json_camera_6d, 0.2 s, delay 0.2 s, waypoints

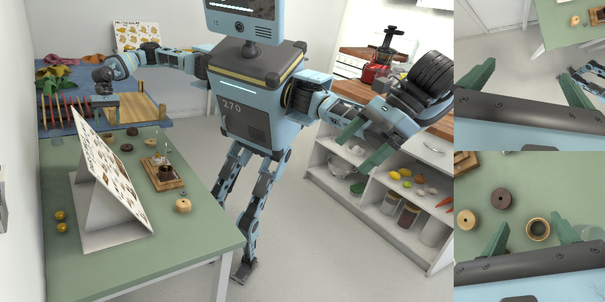R -512 -118 1298, 9 100 3, -93 10 -35, 71. L 269 4 646, -60 71 37, -6 -50 87, 110. Base. Camera 678, 11 -87 -49
{"right": {"position": [-0.512, -0.118, 1.298], "rotation": [0.348, 0.000, -0.937, -0.933, 0.097, -0.347], "gripper": 0.071}, "left": {"position": [0.269, 0.004, 0.646], "rotation": [-0.800, -0.495, -0.339, -0.059, -0.497, 0.866], "gripper": 0.110}, "base": [0.000, 0.000, 0.000]}

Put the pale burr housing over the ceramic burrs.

{"right": {"position": [-0.527, -0.104, 1.314], "rotation": [0.394, 0.001, -0.919, -0.913, 0.117, -0.391], "gripper": 0.071}, "left": {"position": [0.270, 0.003, 0.646], "rotation": [-0.802, -0.493, -0.339, -0.059, -0.498, 0.865], "gripper": 0.110}, "base": [0.000, 0.000, 0.001]}
